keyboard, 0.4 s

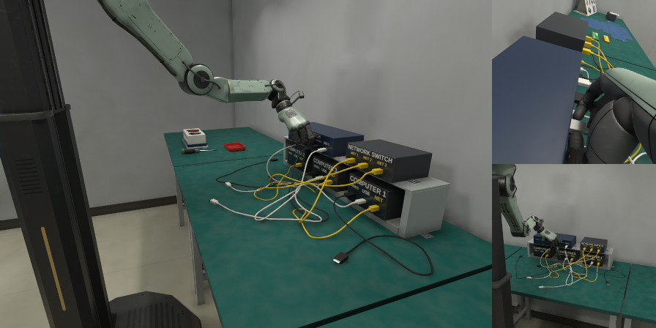R 236 263 1060, 35 94 5, 17 -2 -98, 8, tips 17 37 127, 24 76 130, 8 53 82, -14 50 72. Base. Camera 1211, -1 30 95, 100 2 0

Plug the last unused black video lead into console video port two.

> a29 r32 s7 q1 z6 thumb 1 -4 1 index -1 3 1 middle 0 0 5 ring 0 -1 5
